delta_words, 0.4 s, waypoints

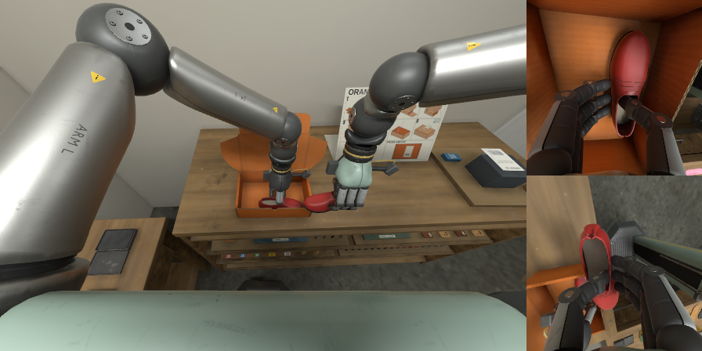R 205 421 226, 1 97 -26, 0 -26 -97, 0, tips 0 -12 144, 23 4 145, 0 3 145, -23 5 146. L 53 557 322, 0 99 -10, 0 -10 -99, 10, tips 0 14 144, 23 -14 146, 0 -13 146, -23 -13 146. Base. Head 0 53. Camera 595, 0 80 60, 100 0 0

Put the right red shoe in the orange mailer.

R right 0 tipaway 0t500520490i500487493m500490495r500487494 L left 10 up 102 near 4 ccw 2 open 4t500502501i500500501m500499501r500498501 B500500500
